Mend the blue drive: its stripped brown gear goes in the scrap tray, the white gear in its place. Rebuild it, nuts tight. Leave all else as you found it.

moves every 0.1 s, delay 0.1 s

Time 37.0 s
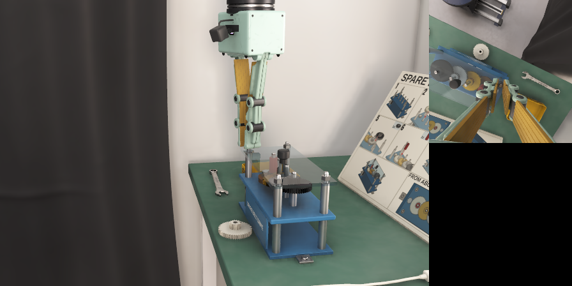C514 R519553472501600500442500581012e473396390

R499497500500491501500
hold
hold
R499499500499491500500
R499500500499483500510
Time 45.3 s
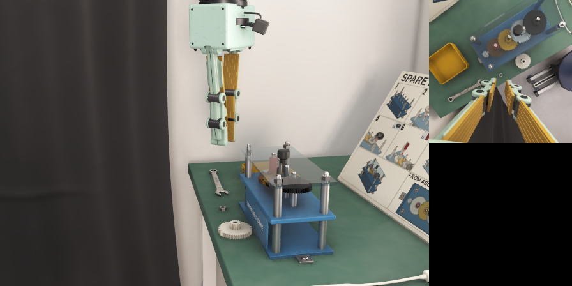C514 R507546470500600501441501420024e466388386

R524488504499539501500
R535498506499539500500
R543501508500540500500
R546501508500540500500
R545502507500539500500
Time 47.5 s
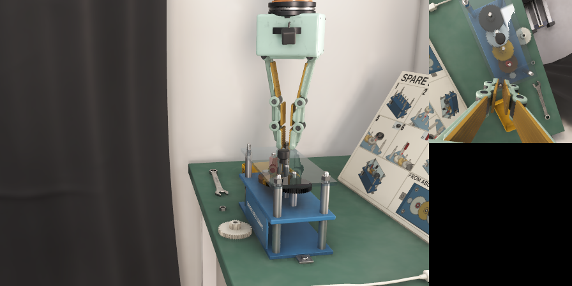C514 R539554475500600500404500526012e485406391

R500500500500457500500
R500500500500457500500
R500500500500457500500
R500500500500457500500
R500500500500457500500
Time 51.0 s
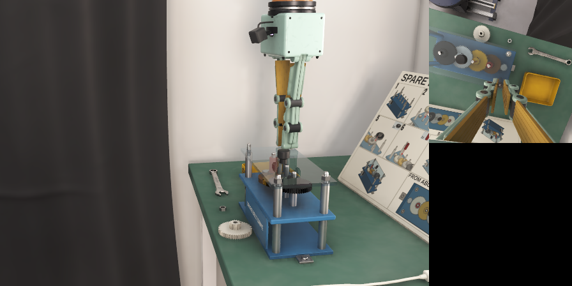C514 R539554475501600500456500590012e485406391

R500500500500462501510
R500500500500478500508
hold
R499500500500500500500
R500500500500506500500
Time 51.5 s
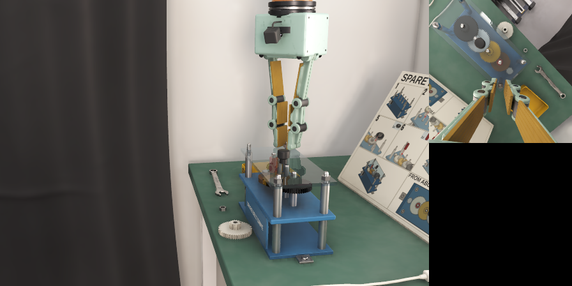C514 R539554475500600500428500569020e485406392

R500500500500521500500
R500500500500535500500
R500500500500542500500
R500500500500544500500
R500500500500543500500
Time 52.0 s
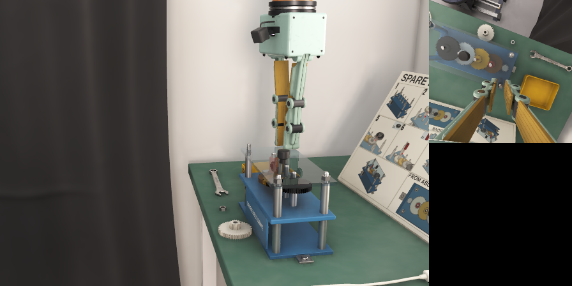C514 R539554475500600500477500597020e485406392

R500500500500543500500
R500500500500543500500
R500500500500543500500
R500500500500543500500
R500500500500543500500
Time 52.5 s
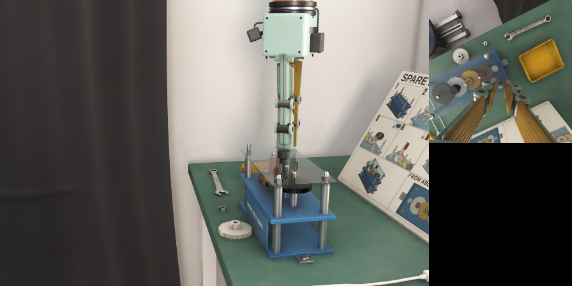C514 R539554475500600500553500585020e485406391

R500500500500543500500
R500500500500543500500
R500500500500543500500
R500500500500543500500
R500500500500543500500
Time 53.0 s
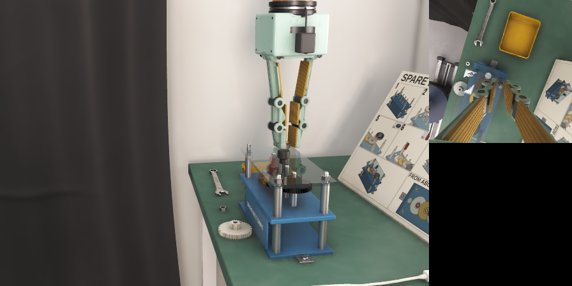C514 R539554475500600500597500523020e485406391

R500500500500542500500
R500500500500542500500
R500500500500543500500
R500500500500543500500
R500500500500543500500
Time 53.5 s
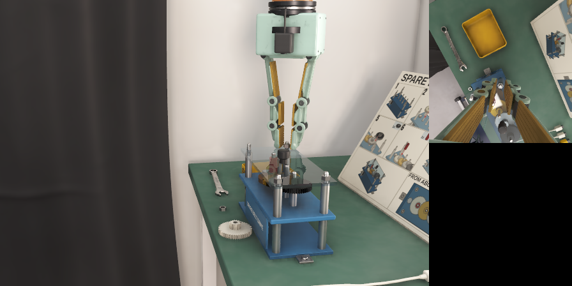C514 R539554475500600500586500449020e485406391

R500501500500543500500
R500500500500543500500
R500500500500543500500
R500500500500543501500
R500499500500542500500
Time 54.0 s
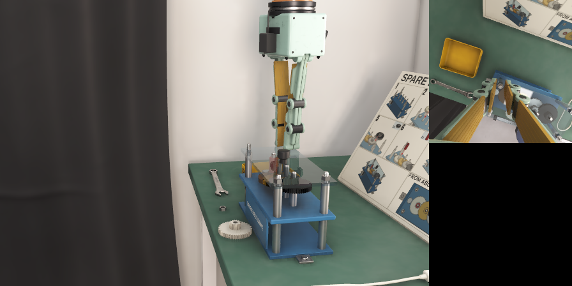C514 R539554475500600500525500403020e485406391

R500500500500543500500
R499500500500543500500
R500500500500543500500
R500500500500543500500
R500500500500543500500
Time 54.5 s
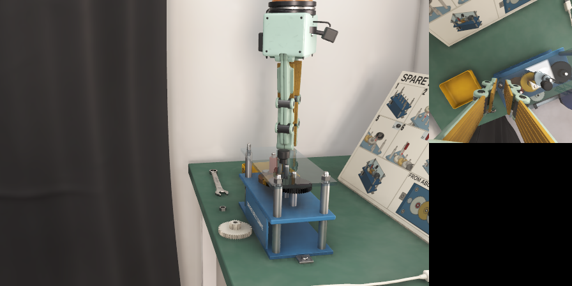C514 R539554475500600500449500414020e485406391

R500500500500542500500
R500500500500543500500
R500500500500543500480
R500500500500532500500
R500500500500515500500
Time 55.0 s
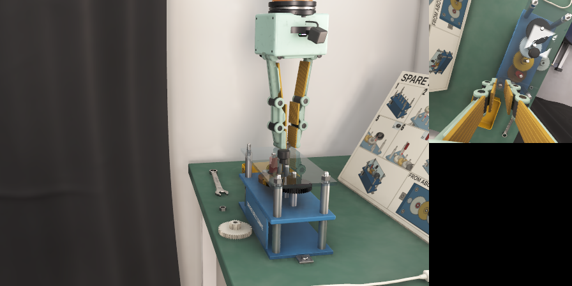C514 R539554475500600500405500469013e485406392

hold
hold
hold
R500500500500483500500
R500500500500466500500
R500500500500457500500
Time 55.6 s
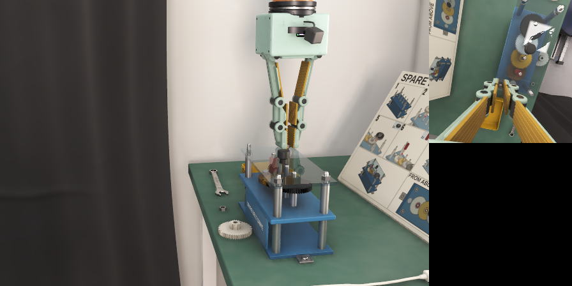C514 R539554475500600500410500457012e485406392

R500500500500457500500
R500500500500457500500
R500500500500457500500
R500500500500457500500
R500500500500458500500
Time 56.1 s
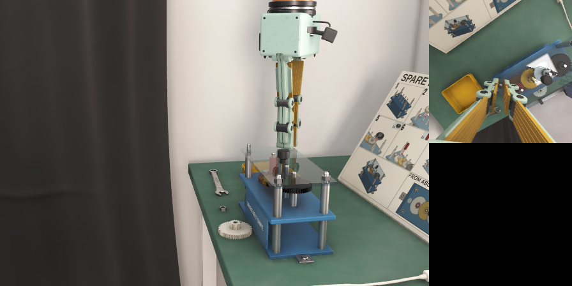C514 R539554475500600500466500406012e485406391

R500500500500457500500
R500500500500457500500
R500500500500457500500
R500500500500457500500
R500500500500457500500
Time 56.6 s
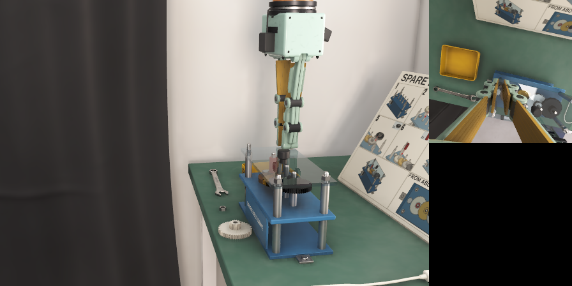C514 R539554475500600500542500409012e485406391

R500500500500457500500
R500500500500458500500
R500500500500457500500
R500500500500457500500
R500500500500457500500
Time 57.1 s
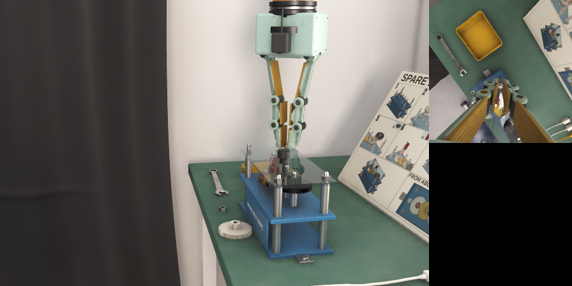C514 R539554475500600500594500465012e485406391

R500500500500457500500
R500500500500457500500
R500500500500457500500
R500500500500457500500
R500500500500457500500
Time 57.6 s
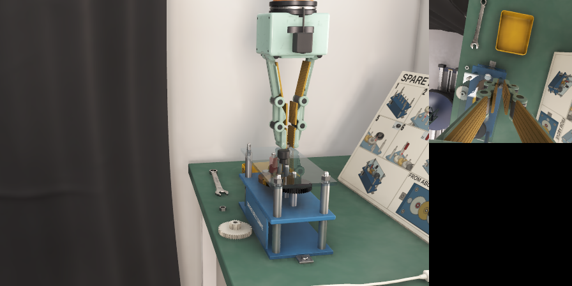C514 R539554475500600500591500541012e485406391

R500500500500458500500
R500500500500457500500
R500500500500457500500
R500500500501457500500
R500500500501457500500
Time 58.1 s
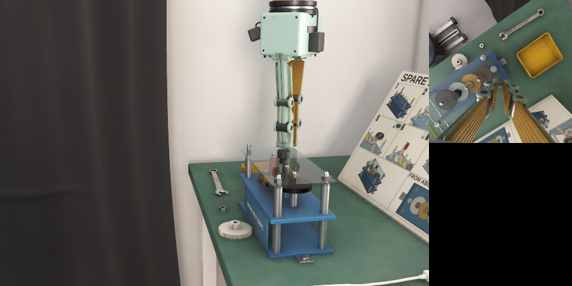C514 R539554475500600500536501593012e485406391

R500500500500458500500
R500500500500457499500
R500500500500457499500
R500500500500457500500
R500500500499457500500
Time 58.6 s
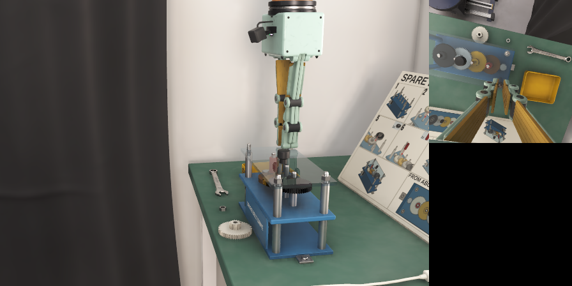C514 R539554475501600501460500592012e485406391

R500500500500465500510
R500500500500482500508
R500500500500495500500
hold
hold
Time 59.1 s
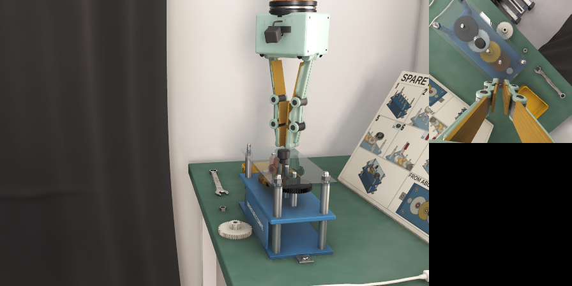C514 R539554475500600500427500569012e485406391

hold
hold
hold
R500500500500508500500
R500500500500524500500
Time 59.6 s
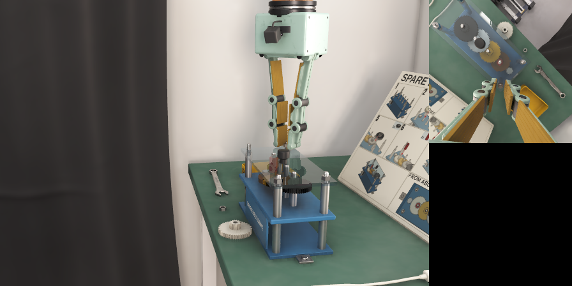C514 R539554475500600500428500570020e485406391

R500500500500538500500
R500500500500543500500
R500500500500543500500
R500500500500543500500
R500500500500543500500
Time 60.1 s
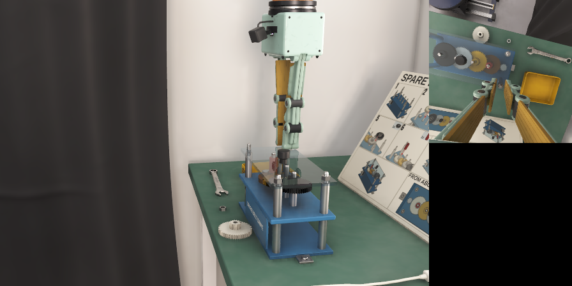C514 R539554475500600500488500599020e485406391

R500500500500543500500
R500500500500543500500
R500500500500543500500
R500500500500543500500
R500500500500543500500
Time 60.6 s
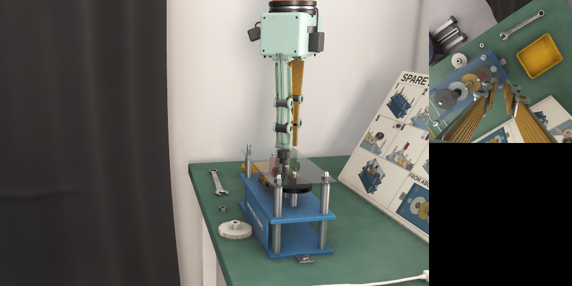C514 R539554475500600500562500579020e485406391

R500500500500543500500
R500500500500543500500
R500500500500543500500
R500500500500543500500
R500500500500543500500
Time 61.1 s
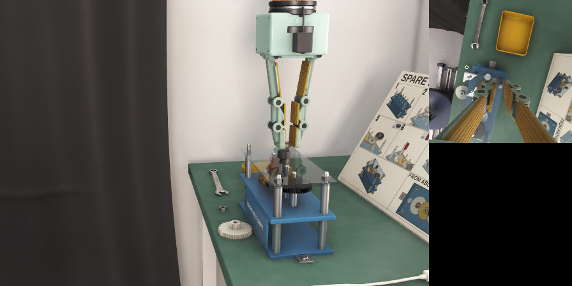C514 R539554475500600500599500513020e485406391

R500500500500543500500
R499500500500543500500
R499500500500543500500
R500500500500542500500
R501500500500543500500
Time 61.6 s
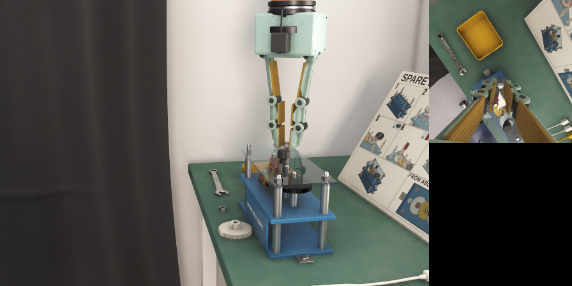C514 R539554475500600500580500439020e485406391

R500500500500543501500
R500500500500543500500
R500500500500543500500
R500500500500543500500
R500500500500543500500
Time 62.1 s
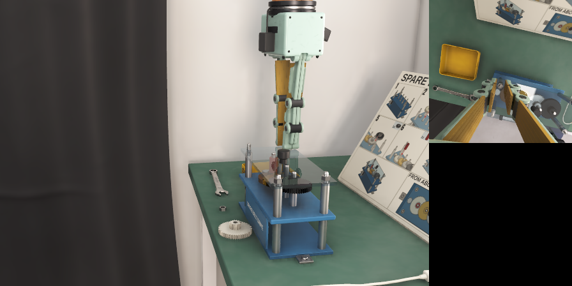C514 R539554475500600500514500401020e485406391

R500500500500543500500
R500500500500543500500
R500500500500542500500
R500500500500542500500
R500500500500543500500
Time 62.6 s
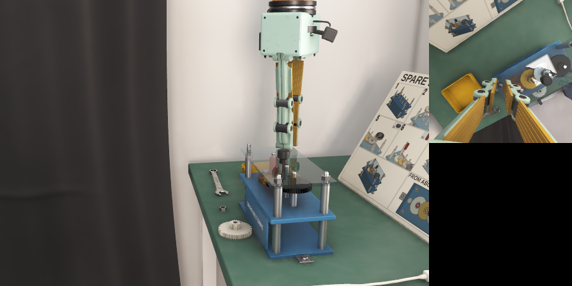C514 R539554475500600500441500420020e485406391

R500500500500543500500
R500500500500542500480
R500500500500529500500
R500500500500512500500
hold
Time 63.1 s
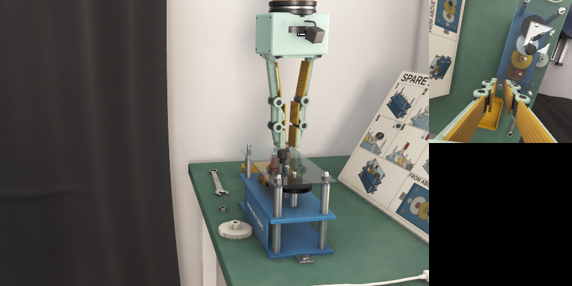C514 R539554475500600500404500472015e485406391

hold
hold
hold
hold
R500500500500483500500
R500500500500466500500
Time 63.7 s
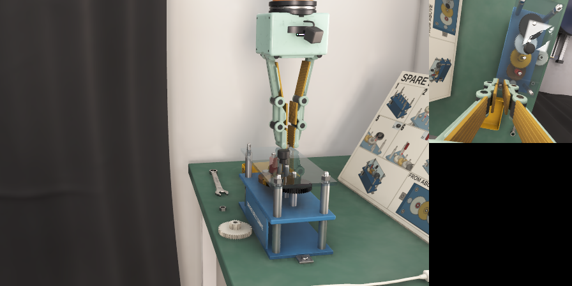C514 R539554475500600500407500464012e485406391

R500500500500457500500
R500500500500457500500
R500500500500457500500
R499500500500457500500
R499500500500457500500
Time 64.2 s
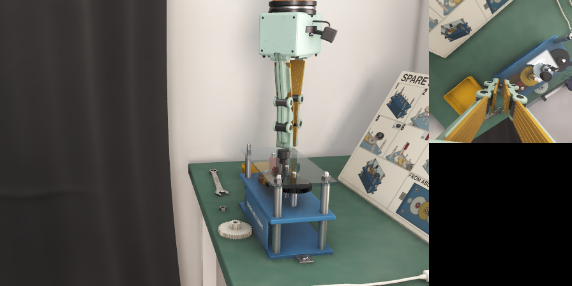C514 R539554475500600500459500409012e485406391

R499500500500457500500
R500500500500457500500
R500500500500457500500
R500500500500457500500
R499500500500457500500
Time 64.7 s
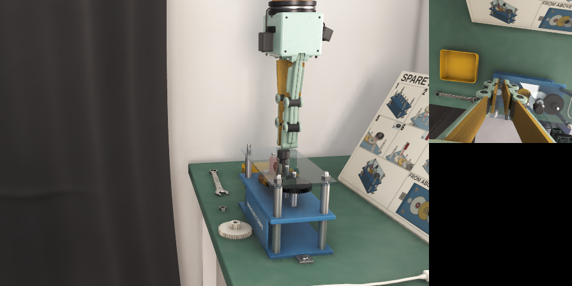C514 R539554475500600500535500406012e485406391

R499500500500457500500
R500500500500457500500
R500500500500457500500
R500500500500457500500
R500500500500458500500
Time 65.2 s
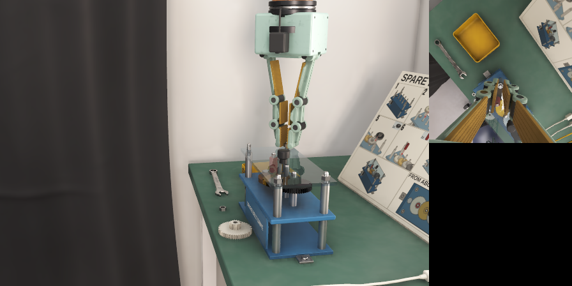C514 R539554475500600500591500458012e485406391

R500500500500457500500
R500500500500457500500
R500500500500457500500
R500500500500457500500
R500500500500457499500
